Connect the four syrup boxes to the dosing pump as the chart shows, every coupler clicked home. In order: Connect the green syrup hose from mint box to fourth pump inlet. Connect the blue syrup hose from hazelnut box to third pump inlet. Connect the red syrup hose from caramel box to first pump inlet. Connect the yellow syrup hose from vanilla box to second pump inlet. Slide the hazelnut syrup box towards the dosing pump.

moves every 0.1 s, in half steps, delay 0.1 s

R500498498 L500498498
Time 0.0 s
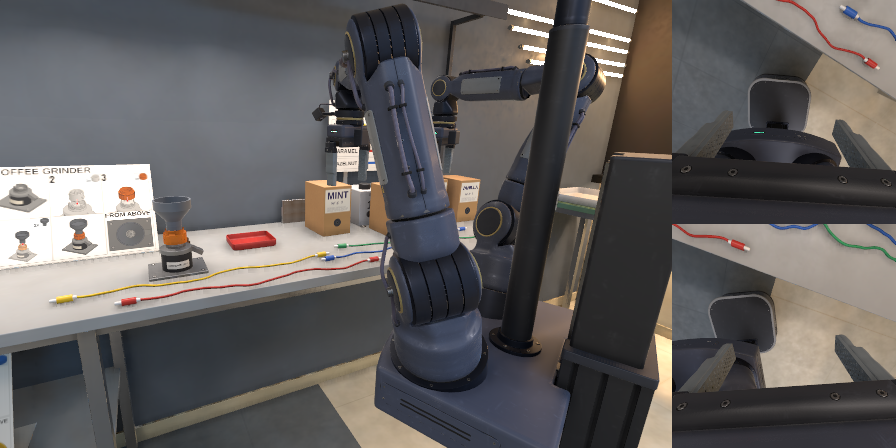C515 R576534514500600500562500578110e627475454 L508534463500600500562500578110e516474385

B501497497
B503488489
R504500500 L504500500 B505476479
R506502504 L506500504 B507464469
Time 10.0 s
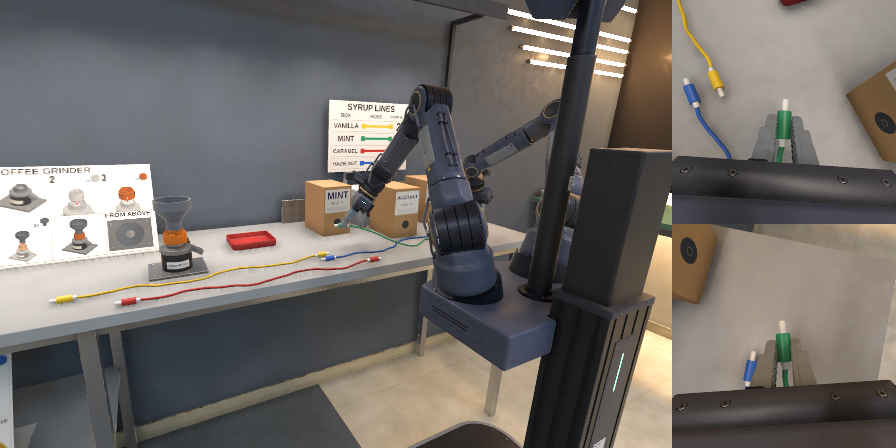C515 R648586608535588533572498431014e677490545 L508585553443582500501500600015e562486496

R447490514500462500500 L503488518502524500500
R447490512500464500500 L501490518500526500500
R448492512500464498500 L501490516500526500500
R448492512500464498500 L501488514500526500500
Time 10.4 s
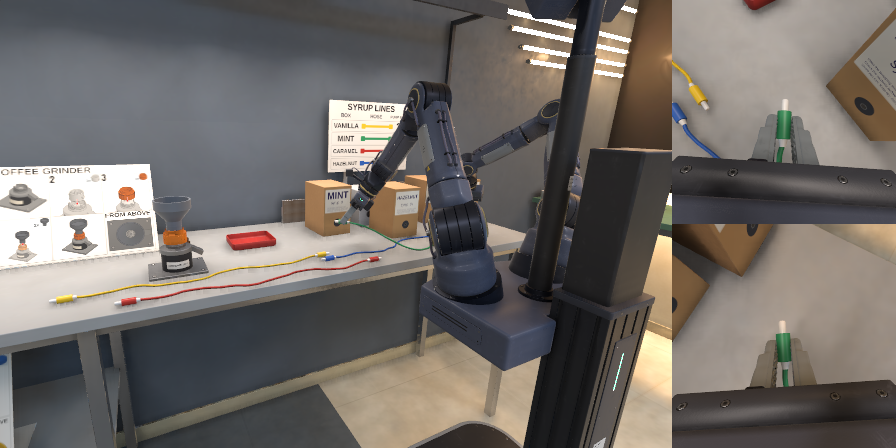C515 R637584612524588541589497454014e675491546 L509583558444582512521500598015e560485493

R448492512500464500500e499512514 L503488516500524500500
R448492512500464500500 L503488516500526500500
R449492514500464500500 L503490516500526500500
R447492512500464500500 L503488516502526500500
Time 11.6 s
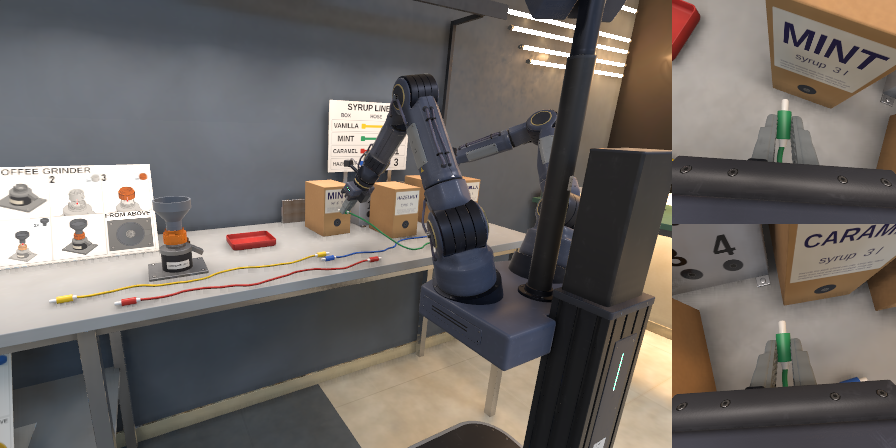C515 R602580621489588546594494534014e671498555 L510576569459582541571500570015e549482483

R437480529502478498500e469536533 L505488516500526498500
R435476535502488498500 L505490514500524500500
R440474537502496498500 L503490512500520500500
R455478530502498498500 L502492508500514500500
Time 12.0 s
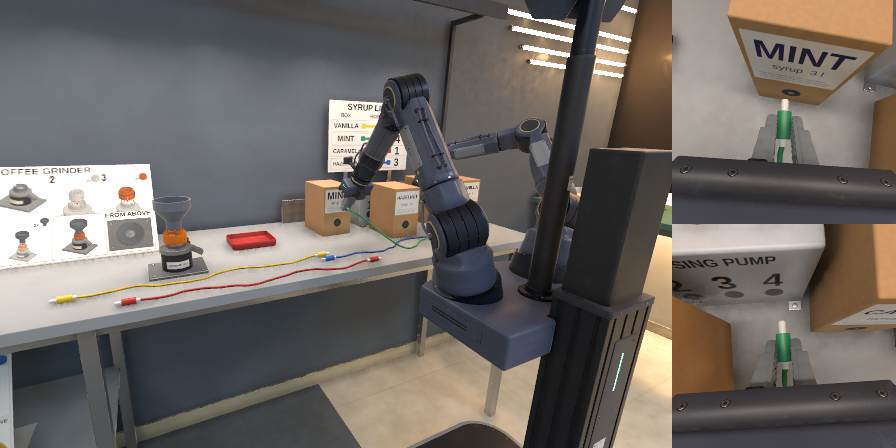C515 R589576628484588545588493546014e665505561 L511574573468582547583500556015e543483480

R473484519 L502496502500510500500
R488490509 L504496500
hold
hold
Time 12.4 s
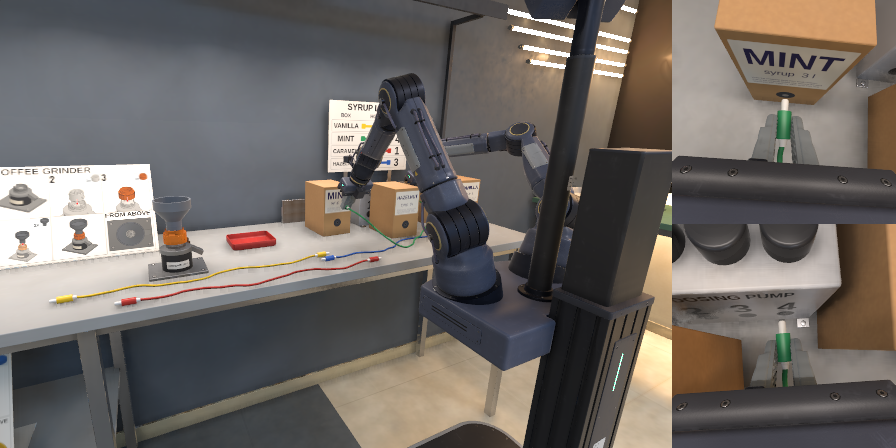C515 R583574632484588545588492547014e658508564 L511573574471582549586500551015e540483479

hold
hold
R502514500500500498500 L498514502
R502532504 L496532504
R500556510 L494556508500502500500
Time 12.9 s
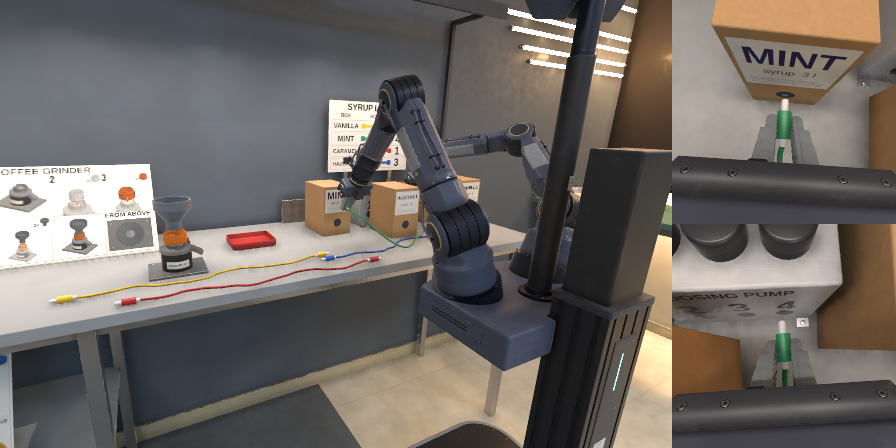C515 R584576632485588545588491547014e658508564 L511576574471582549586500551015e540484480

R503570514498500500500 L495570512
R501562516 L493562514
R499542514e491532516 L495542512
R497522512e491526512 L494522510500502500500
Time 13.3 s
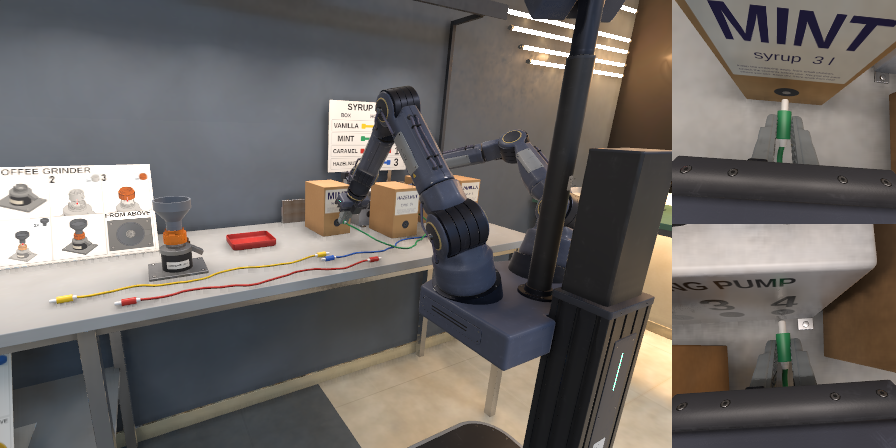C515 R584589636485589544588491547014e655514567 L509589578471582549586500550015e540489489

R495504512e488518509 L492506510
R493498512e486516507 L491500512
R493498512e484518509 L491498512
R493500516 L491500514
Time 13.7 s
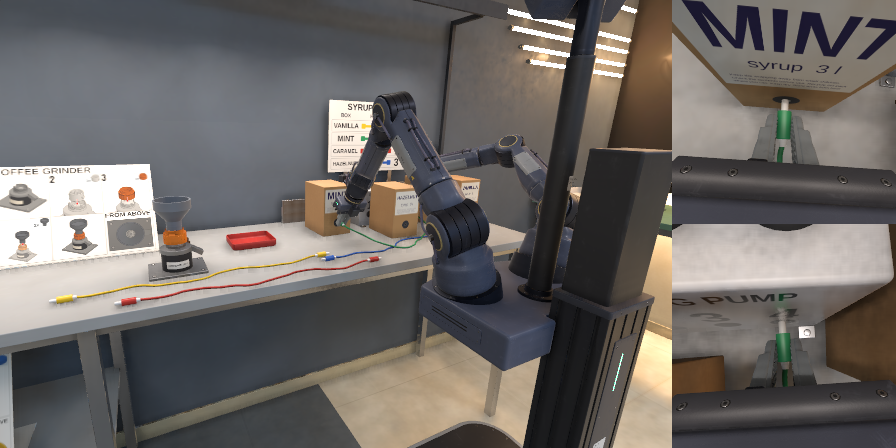C515 R582591639485589544588491547014e654518569 L508591580472582549587500550015e538492493

R489500519 L487498519
R489500521502500500500 L487498519
R489500517 L489498515
R489502519 L487500517
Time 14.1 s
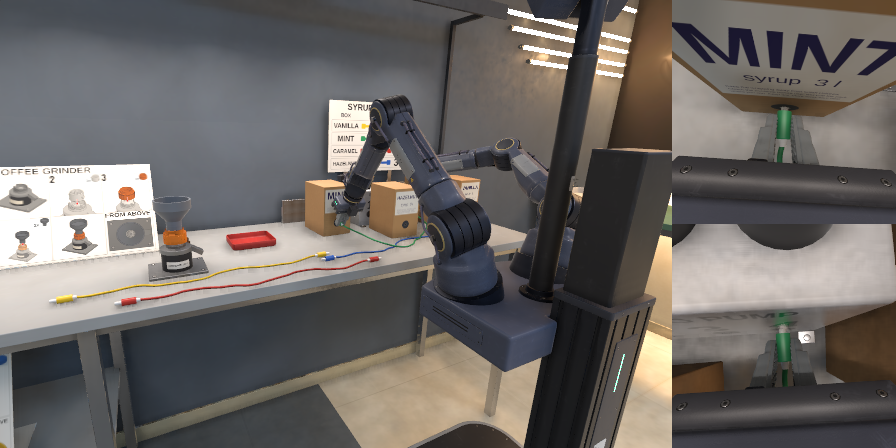C515 R582591640487589543588491547014e651522570 L507591582472583548587500549015e536494494

R489504519 L487502517
R491506518 L489504515
R493506512 L490504510
R493508514
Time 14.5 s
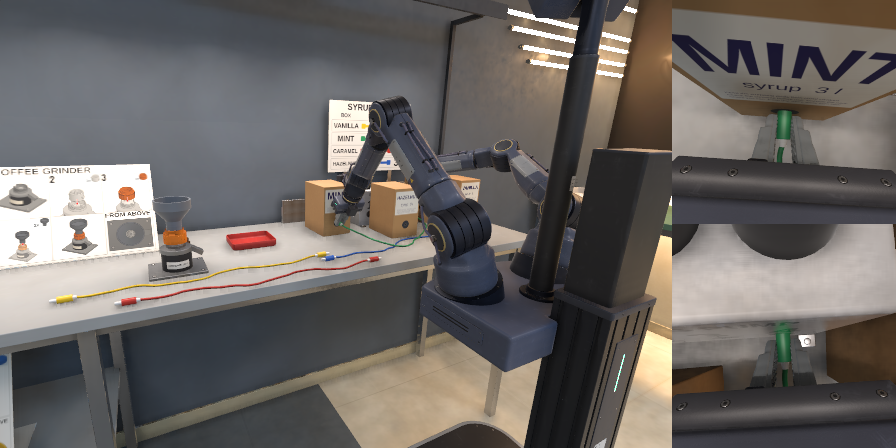C515 R581592642487589543588491546014e649523571 L506592583472583549587500549015e535495495

L491504512
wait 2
R494504506 L494502506
R498500500 L496500500
R500498496 L500498498
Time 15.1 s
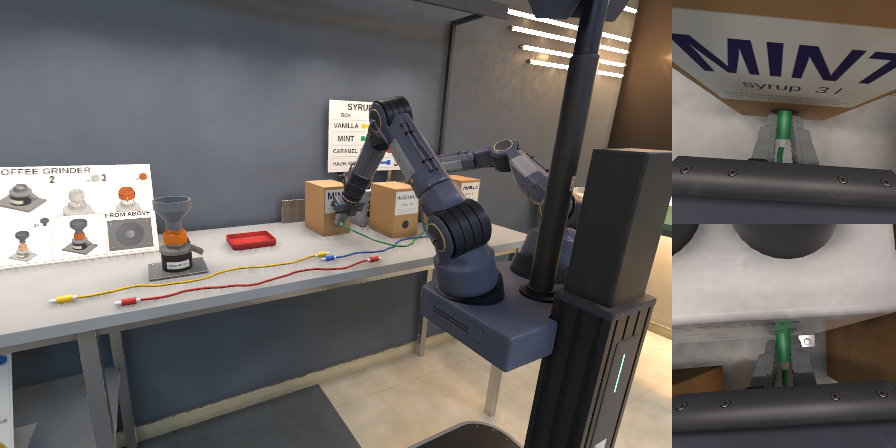C515 R581592642487589544588491546014e650522571 L506592583472583549587500549015e536495495

R502498494 L500498496
R500498496
R498498498 L498498500
hold
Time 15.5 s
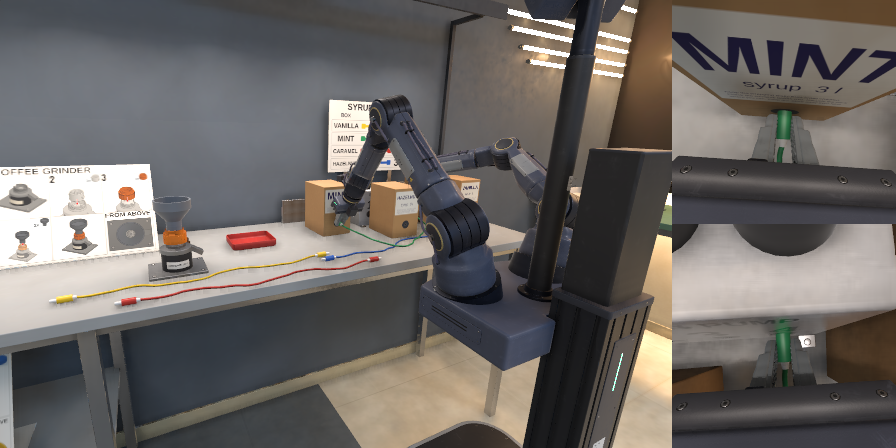C515 R581592642486588544588491546014e651521570 L506592583472582549587500549015e536494494

hold
R498498498500500500518 L498498500500498500518
hold
hold
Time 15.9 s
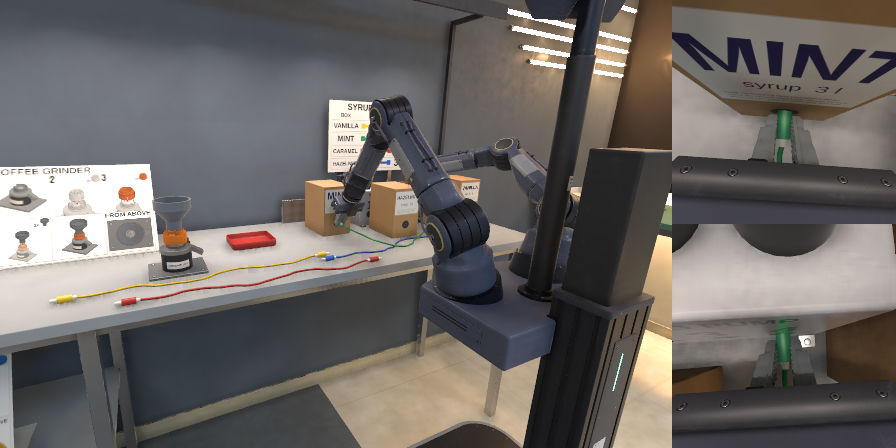C515 R581592642486589544588491546014e651521570 L506592583472583549587500550015e536494494

hold
hold
hold
hold
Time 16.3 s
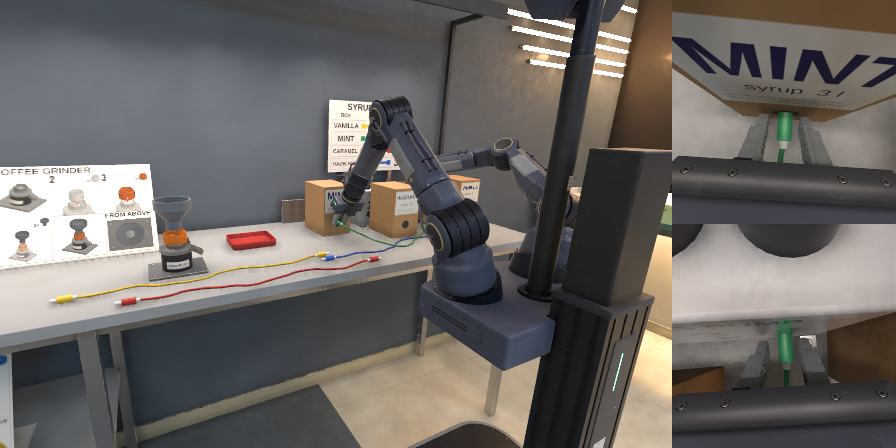C515 R580592641486589544588491546032e650521570 L506592583472583549586500550033e536494494

hold
R504494496 L502494496
R504486492 L504488492
R507472484498500500506 L507478488
R509458472 L511466481
